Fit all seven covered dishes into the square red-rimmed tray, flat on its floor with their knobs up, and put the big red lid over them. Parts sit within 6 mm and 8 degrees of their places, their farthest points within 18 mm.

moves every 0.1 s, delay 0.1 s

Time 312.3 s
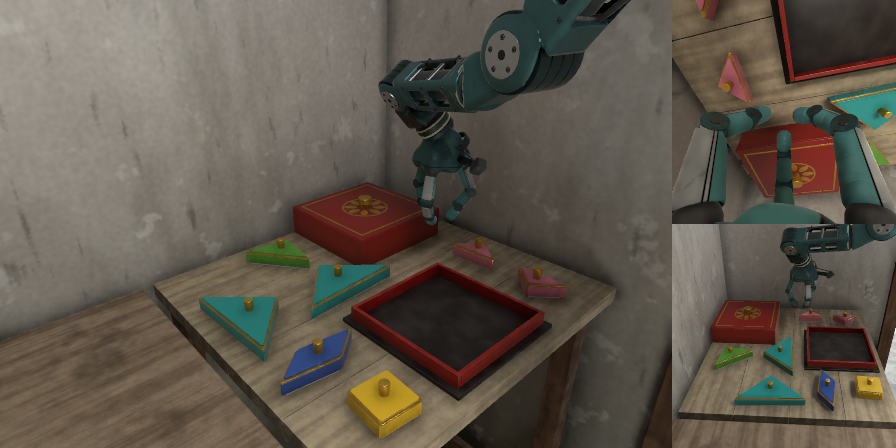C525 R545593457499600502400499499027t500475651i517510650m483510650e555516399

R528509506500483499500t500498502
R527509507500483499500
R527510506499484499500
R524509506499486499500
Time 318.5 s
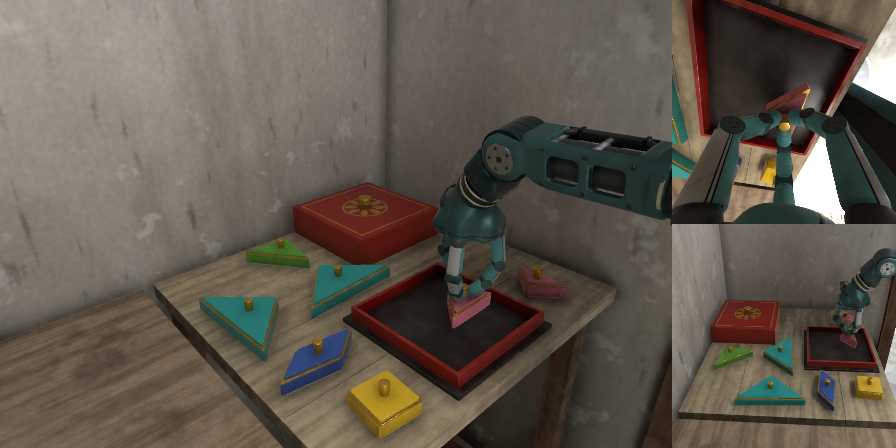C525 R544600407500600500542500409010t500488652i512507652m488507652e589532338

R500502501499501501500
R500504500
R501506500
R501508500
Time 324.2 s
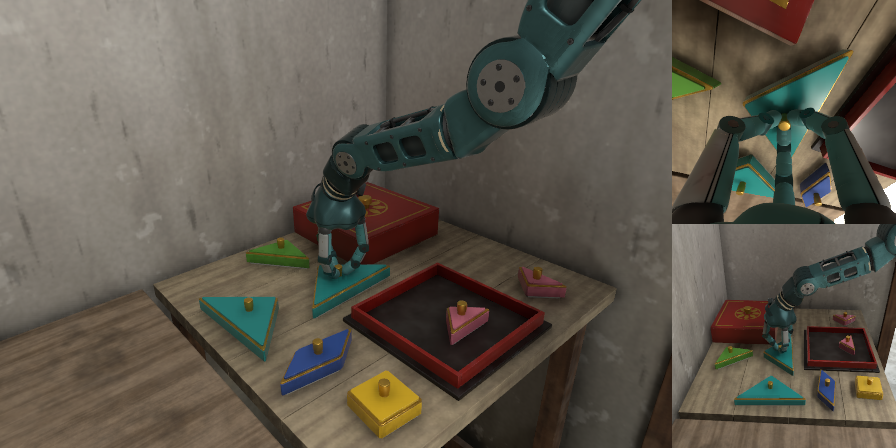C525 R497610441500600500553500415009t500488652i512507652m489506652e548522384

R502483497500503500500t500511494i486492491m515491491
R505482493500507500500t500512494i485491491m516490490
R507481490500512500500t500514493i483490489m518489488
R510482487499516500500t500515491i481489487m520488486
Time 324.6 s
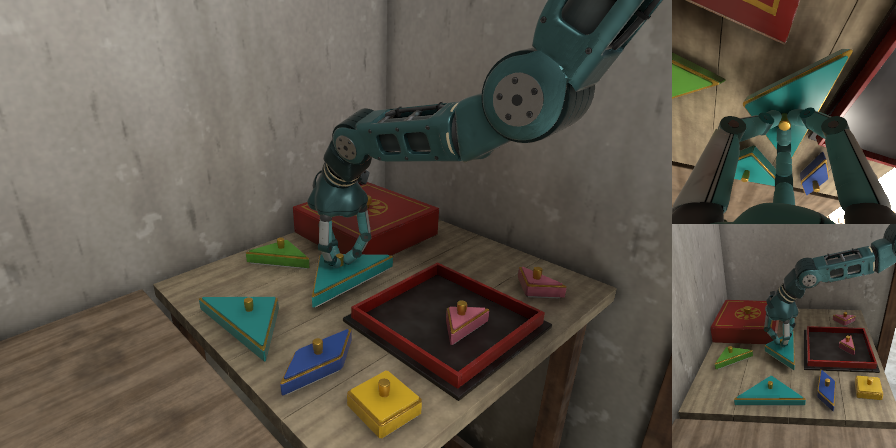C525 R498603440500600500548500413009t500488652i512507652m489506652e551525380

R511483485499518500500t500516491i480488486m521488486
R512486484499519500500
R512489484499519500500
R512492485500519500500
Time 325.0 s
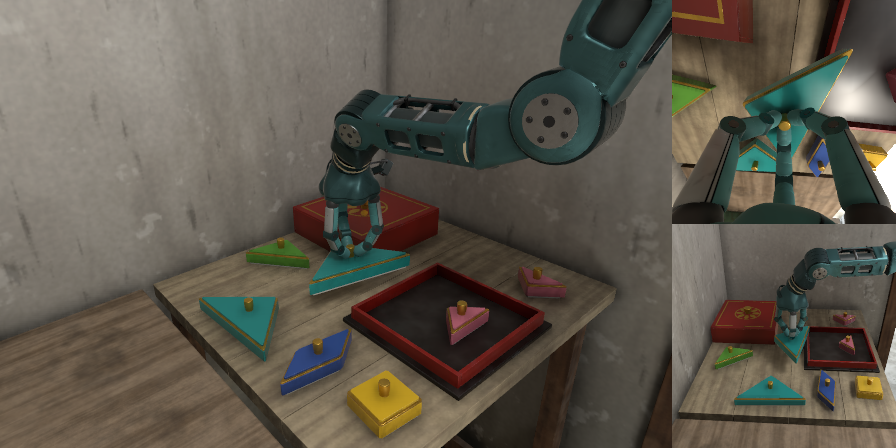C525 R503596433499600500524500403009t500488652i512507652m489506652e556529373

R512494485500518500500
R512496484499518500500
R512497484499519500500
R512498484499519500500
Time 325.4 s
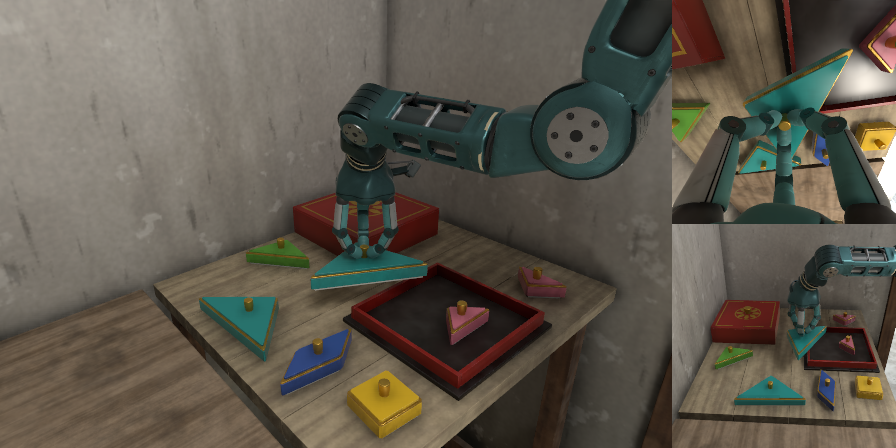C525 R509594427498600500495500400009t500488652i512507652m490506652e560531368

R512499485499519500500
R512500485498518500500
R512501484498518500500
R512502484499519499500
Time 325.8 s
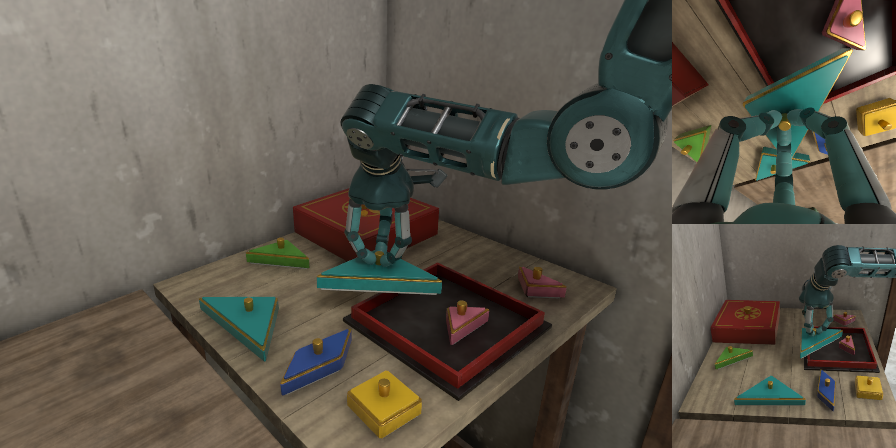C525 R514593420498600499467498406009t500488652i512507652m490506652e563532365

R512502485499519499500
R511502485499518500500
R512503484499518500500
R513504484499519500500
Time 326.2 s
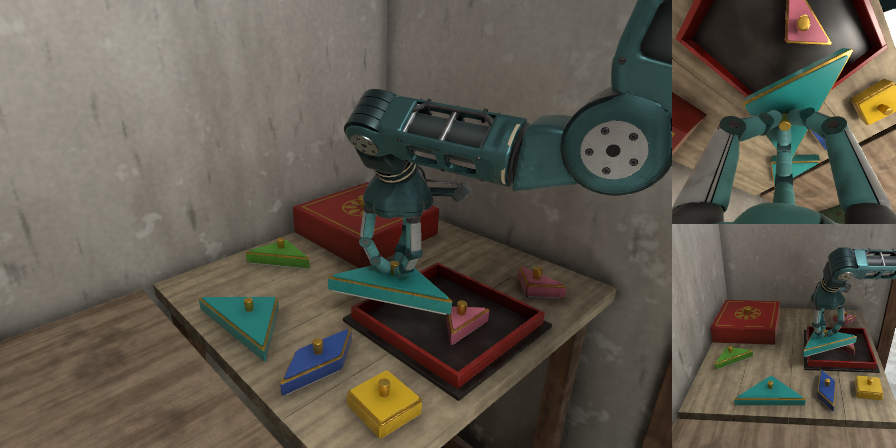C525 R520594413498600499442498419009t500488652i512507652m490506652e565532362

R512504485499519500500
R511504486498517500500
R510503487498515500500
R508503490499513500500
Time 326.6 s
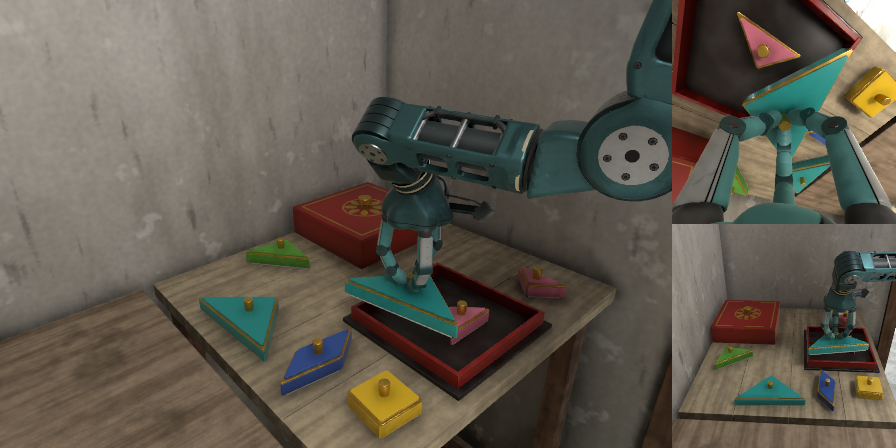C525 R525596407497600498421496438009t500488652i512507652m490506652e568533360

R506503492499509500500
R504502495499505499500
R501502498
R500501500500501500500
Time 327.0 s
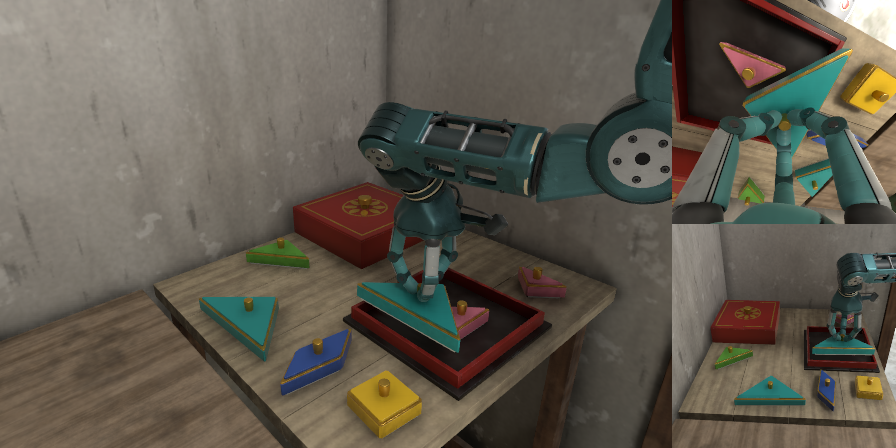C525 R528598403497600498413496450009t500488652i512507652m490506652e569533359

hold
hold
hold
R500500500
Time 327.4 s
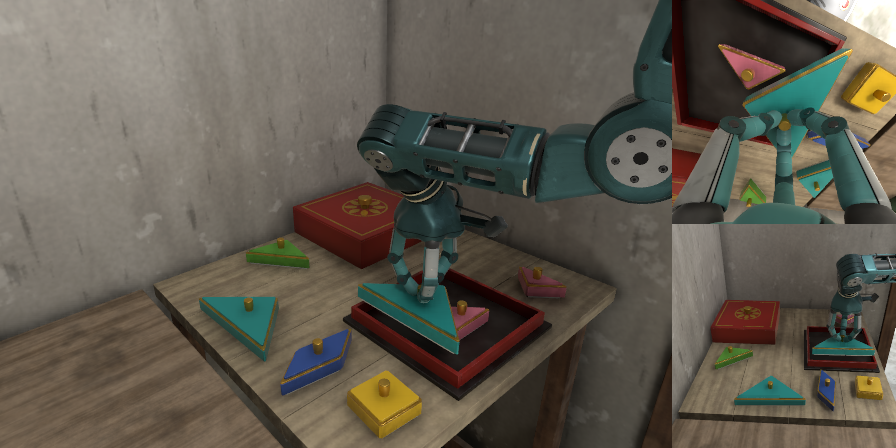C525 R528598403497600498413496451009t500488652i512507652m490506652e569533359

R500502500501501499500
R501504500501502499500
R501506500
R500508500500501500500
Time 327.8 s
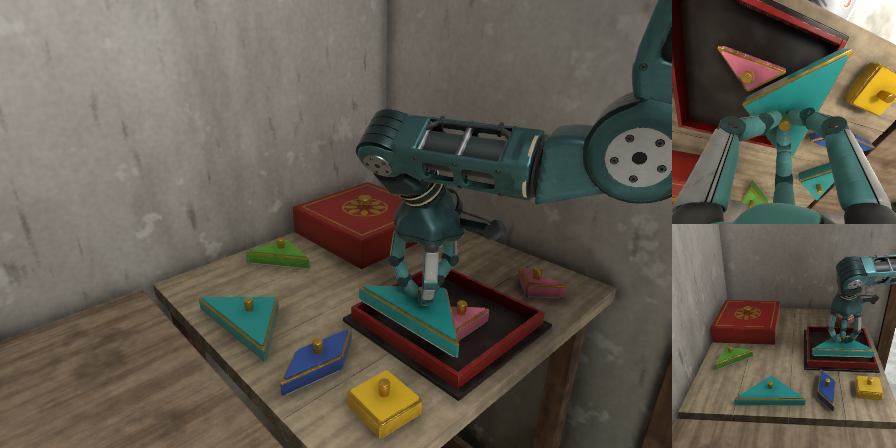C525 R528600403498600499412498453009t500488652i512507652m490506652e568533359

R500509500
R500510500
R500511500
R500510500
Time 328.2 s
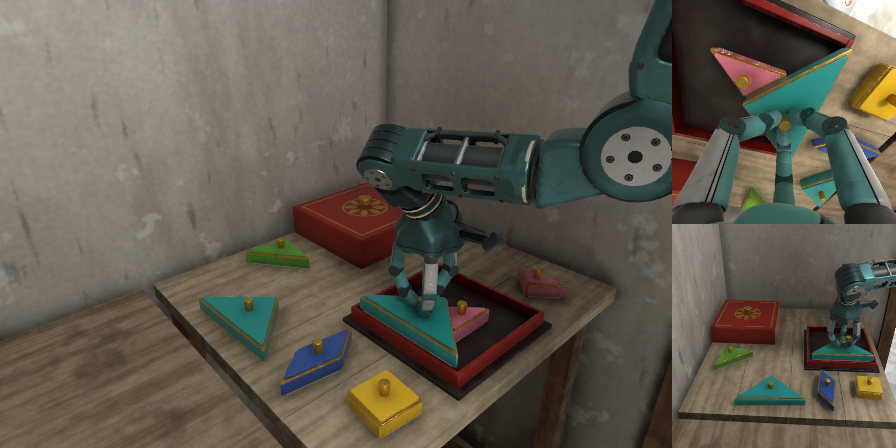C525 R528604403498600499412498453009t500488652i512507652m490506652e568533360

R500509500
R500507500
R500504500
hold
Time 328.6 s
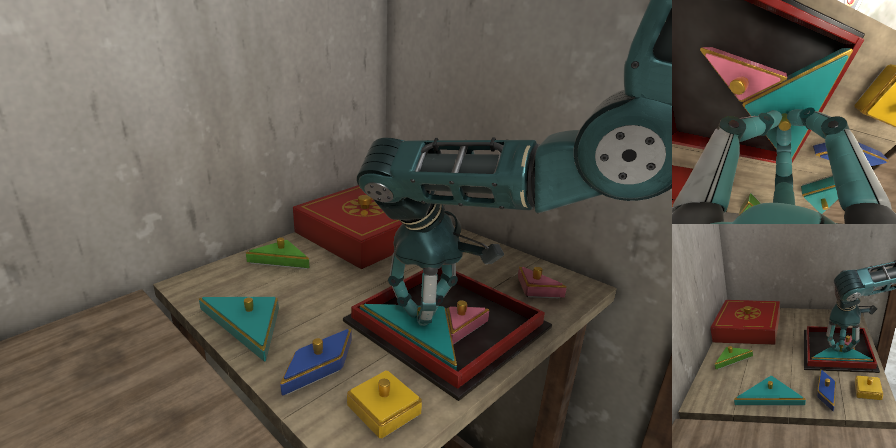C525 R528608403498600499412498453009t500488652i512507652m490506652e567533361

hold
Rt500512494i484491490m516490490
Rt500504498i494497497m506497497
Rt500499500i501500500m499500500
Rt500499500
R501496500t500498500i501501500m499501500
R500491500t500498500i502501500m498501500
R498488499t500494499i505503499m494503499
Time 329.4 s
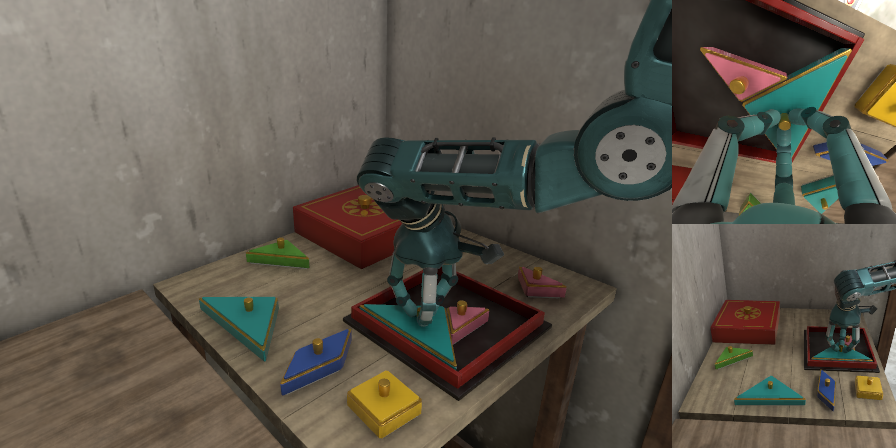C525 R528608403498600499412498453013t500486652i514508653m487507653e567533360

R495487498t500489500i510506500m490506500
R486489495500497500500t500489500i508505500m490506500
R476491493501495500500
R466495489500493499500
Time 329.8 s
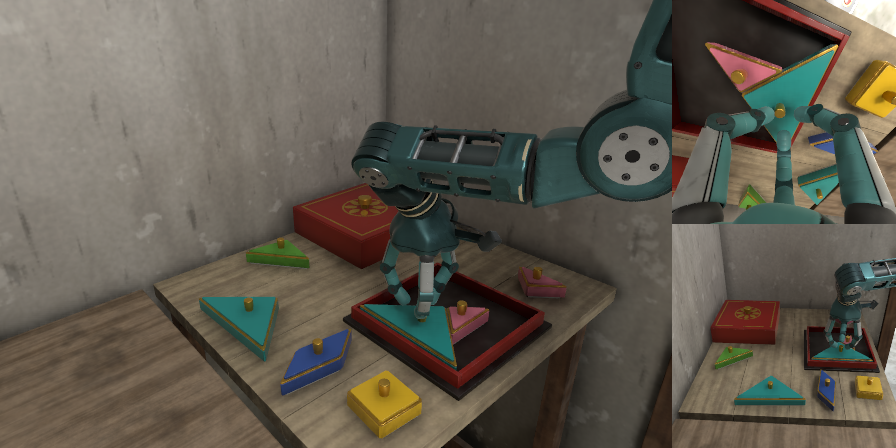C525 R525602402498600499412498452032t500476652i521512652m480512652e566533360

R458499487500492499500
R455501486500491499500
R455502486500491500500
R458502487500492500500
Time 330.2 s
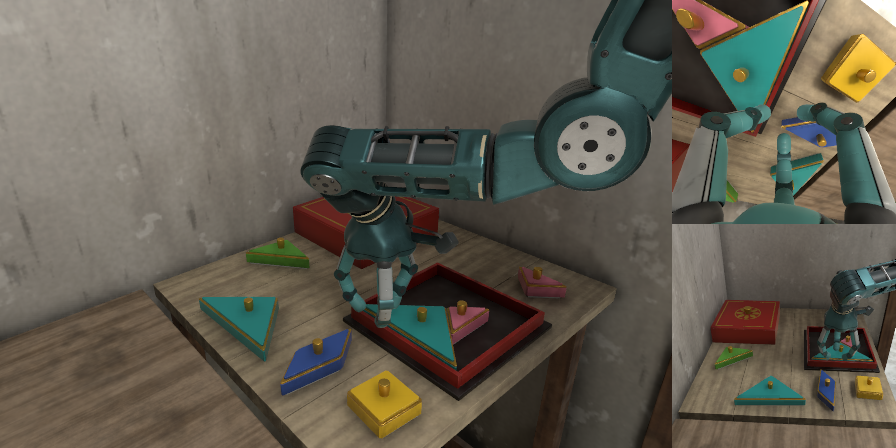C525 R509602396500600500419500442038t500473652i523513652m476514653e554530362

R462502488500493500500
R470502490500494500500
R479503493500495500500
R488503497
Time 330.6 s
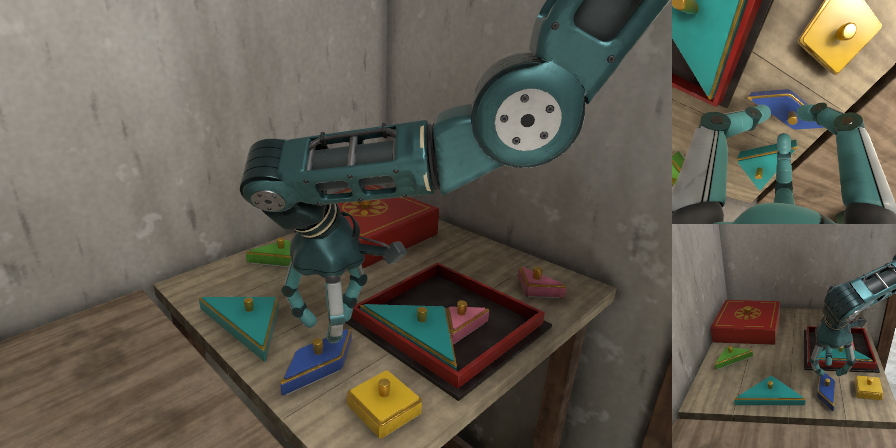C525 R492603391501600500426500433038t500473652i523513652m476514653e540524363

R494501499500499501500
hold
R500500500
hold
